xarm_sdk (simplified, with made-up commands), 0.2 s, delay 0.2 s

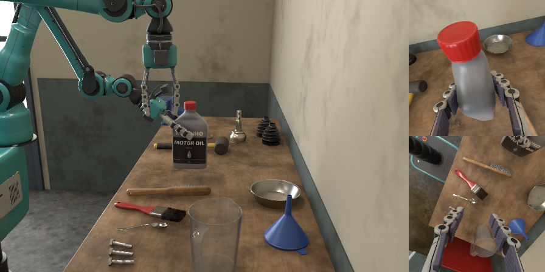R 609 -58 324, 0 0 -100, 96 26 0, 56. L 649 199 183, 80 4 -59, 5 -100 0, 55. Camera 800 -1033 561, -8 95 -30, 100 8 1
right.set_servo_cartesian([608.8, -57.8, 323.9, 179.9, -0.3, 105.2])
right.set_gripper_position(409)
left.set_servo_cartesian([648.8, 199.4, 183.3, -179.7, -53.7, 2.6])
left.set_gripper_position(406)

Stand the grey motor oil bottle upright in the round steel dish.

right.set_servo_cartesian([603.5, -85.5, 326.0, 180.2, 0.1, 105.2])
left.set_servo_cartesian([648.4, 199.0, 184.8, -179.7, -53.9, 2.7])
left.set_gripper_position(352)
